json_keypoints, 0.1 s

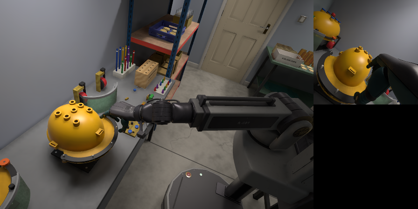R 654 267 246, 40 0 -92, 91 7 40, 48, tips 15 2 122, 15 94 121, 6 36 87, -9 31 78, -18 32 70. Base. Camera 395 671 782, 18 -74 -65, -91 -38 18
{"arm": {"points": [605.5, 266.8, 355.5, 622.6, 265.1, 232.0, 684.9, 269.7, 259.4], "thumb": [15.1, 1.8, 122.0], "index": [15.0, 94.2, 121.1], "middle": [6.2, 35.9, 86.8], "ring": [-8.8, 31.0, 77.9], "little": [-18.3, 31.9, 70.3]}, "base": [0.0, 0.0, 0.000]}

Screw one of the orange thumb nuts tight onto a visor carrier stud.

{"arm": {"points": [632.7, 223.7, 375.3, 650.9, 221.8, 253.6, 701.5, 225.1, 273.3], "thumb": [15.1, 12.8, 122.0], "index": [15.0, 85.2, 123.1], "middle": [6.1, 36.2, 86.2], "ring": [-8.8, 30.8, 77.3], "little": [-18.0, 32.2, 70.0]}, "base": [0.0, -0.1, 0.000]}
